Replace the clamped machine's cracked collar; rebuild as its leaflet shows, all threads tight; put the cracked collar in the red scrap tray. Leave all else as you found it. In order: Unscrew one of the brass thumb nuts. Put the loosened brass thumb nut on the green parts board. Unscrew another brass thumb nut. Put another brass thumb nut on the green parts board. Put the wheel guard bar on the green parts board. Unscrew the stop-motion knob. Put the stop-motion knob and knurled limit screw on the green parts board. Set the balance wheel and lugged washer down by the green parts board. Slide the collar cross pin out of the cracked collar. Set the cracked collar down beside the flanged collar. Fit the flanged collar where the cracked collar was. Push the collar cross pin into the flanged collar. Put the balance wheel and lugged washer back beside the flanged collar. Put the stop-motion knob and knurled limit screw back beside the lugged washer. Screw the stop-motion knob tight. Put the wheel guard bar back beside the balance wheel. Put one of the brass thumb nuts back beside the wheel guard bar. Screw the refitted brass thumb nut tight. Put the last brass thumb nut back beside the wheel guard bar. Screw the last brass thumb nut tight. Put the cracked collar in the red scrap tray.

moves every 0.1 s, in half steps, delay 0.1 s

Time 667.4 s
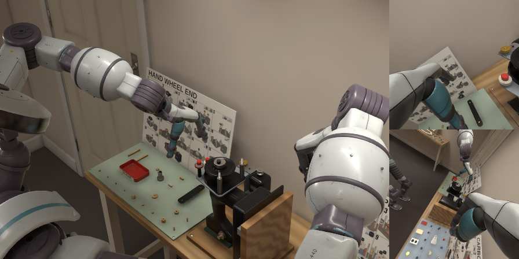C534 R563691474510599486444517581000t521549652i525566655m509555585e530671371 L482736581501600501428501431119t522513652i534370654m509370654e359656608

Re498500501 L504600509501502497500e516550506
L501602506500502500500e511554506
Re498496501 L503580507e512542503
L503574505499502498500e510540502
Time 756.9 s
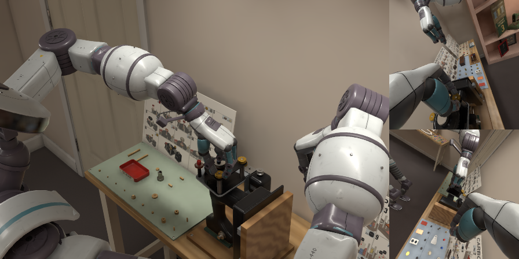C534 R563691474510599486444517581000t521549652i525566655m509555585e530670371 L507714521506600498410507543005t522460652i527424655m509446586e389658601

Lm500500496
hold
L500500500500502500500t504473490i505526490m500499497
L502500499500512500500
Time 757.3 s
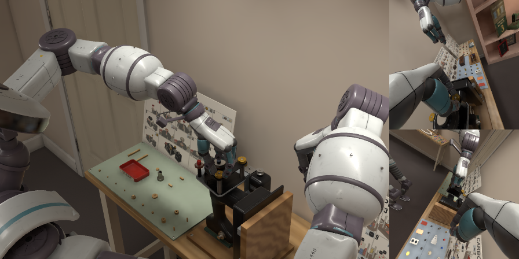C534 R563691474510599486444517581000t521549652i525566655m509555585e530670371 L507714520506600498410507543005t521460653i524424654m509446581e389658601

L502500499500522500500
L502500499497528499500m500499499
L501500497497530499500
L499500498500530500500
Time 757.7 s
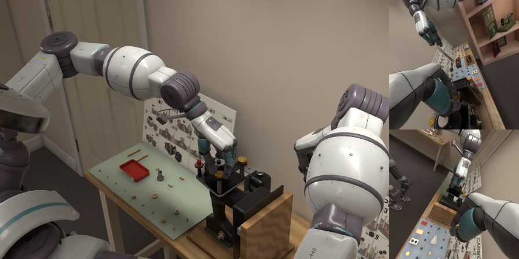C534 R563691474510599486444517581000t521549652i525566655m509555585e530670371 L508714521506600497416507554006t524461653i525424655m509445579e390661602

L500500496500528500500
L500500496500522500500e512512497
L498500496498516501500
L498500496500512500500t498473490i503527489
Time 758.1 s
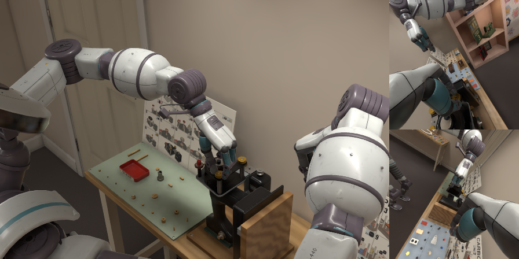C534 R563691474510599486444517581000t521549652i525566655m509555585e530670371 L508715521506600496427507568006t525460653i525423655m509444579e391666602

L498500496500510500500
L498498496500510500500
L499500498500510500500
L499500498500510500500
